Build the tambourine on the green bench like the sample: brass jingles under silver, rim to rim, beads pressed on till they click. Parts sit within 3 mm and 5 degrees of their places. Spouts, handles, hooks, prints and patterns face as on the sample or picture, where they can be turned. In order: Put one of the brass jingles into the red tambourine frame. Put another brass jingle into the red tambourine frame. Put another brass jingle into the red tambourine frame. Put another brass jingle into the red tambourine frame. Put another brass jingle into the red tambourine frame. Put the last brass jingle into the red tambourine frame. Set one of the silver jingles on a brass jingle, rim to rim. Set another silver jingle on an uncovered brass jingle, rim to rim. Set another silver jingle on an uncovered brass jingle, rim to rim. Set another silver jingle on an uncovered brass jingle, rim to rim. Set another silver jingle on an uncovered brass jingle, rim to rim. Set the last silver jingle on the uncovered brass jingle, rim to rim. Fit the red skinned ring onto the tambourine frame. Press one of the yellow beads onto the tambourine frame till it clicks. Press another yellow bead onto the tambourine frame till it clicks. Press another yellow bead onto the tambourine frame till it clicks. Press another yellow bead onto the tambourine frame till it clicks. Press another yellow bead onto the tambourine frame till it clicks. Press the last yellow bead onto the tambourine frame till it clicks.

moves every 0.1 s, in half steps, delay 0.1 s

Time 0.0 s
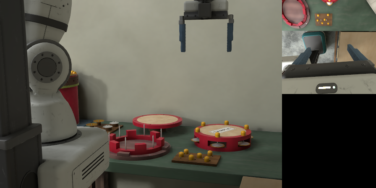C510 R545520513499600499597500476110e469425475

hold
R491504505
R476512511
R453524523500502500500
R433536535500504500460
R421544541500506500460
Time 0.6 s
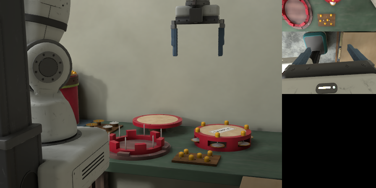C510 R534527519500600499596500474096e466424475

R417546542500510500460
R417546542501512502465
R415544545502514501500
R415546545502514501500
R415546543500516500500
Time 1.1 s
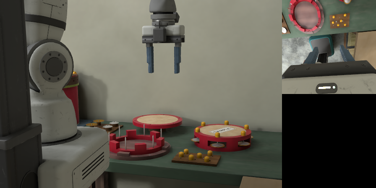C510 R513538529500600499593500464057e461424477

R417546542500516500500
R417546542502516501500
R415546543502518501500
R415546543501518502500
R415546545501518502500
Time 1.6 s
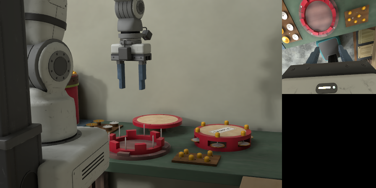C510 R488552542500600499585499448057e459425485

R417546544501520502500
R417546544502520501500
R415546545502518501500
R415546545501518502500
R415546545501518502500
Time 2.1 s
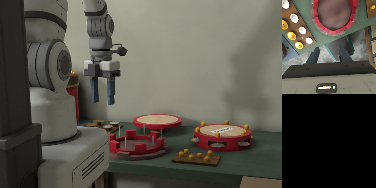C510 R465564553500600499575499433057e456429499

R415546545501518502500
R415546545501516502500
R417548544502516501500
R417548544502514501500
R419552544500514500500
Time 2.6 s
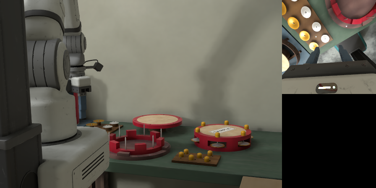C510 R445576563500600500565500424057e446437516

R423556542500514500500
R435552535501510502500
R451542525501506502500
R471526515
R490512507
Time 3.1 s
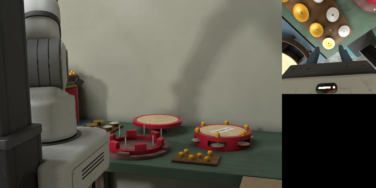C510 R429588571501600500559499419057e437446529

hold
hold
hold
R505502496500502500500
R509508495
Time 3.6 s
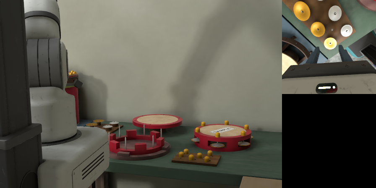C510 R430589571500600500558500419057e437447529

R507518496
R502524499
R500530500
R500532500
R500526500
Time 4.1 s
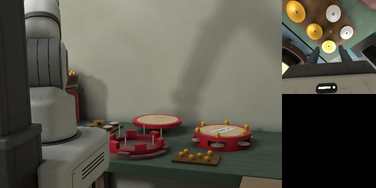C510 R431595570500600500558500419057e437451534

R500516500
hold
hold
R499500498500500500484
hold
hold
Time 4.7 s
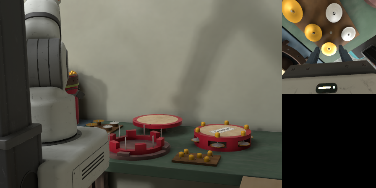C510 R431598570500600500558500419053e436453536

hold
hold
hold
R500496500500500500495
R500482500
R502462499
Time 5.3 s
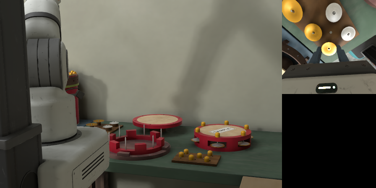C510 R431595570500600500558500419045e436451535

R515440493500506500500
R531428486500512500500
R555442475500518500500
R577466464500522500500
R588486460500524500500
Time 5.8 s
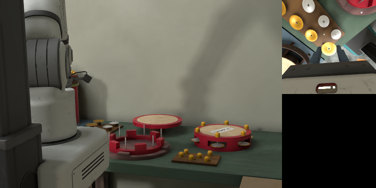C510 R442582565500600500547500412045e445440522

R592494459500526500500
R594500459499528498500
R594500459499530498500
R594500459499530498500
R594500459499528498500
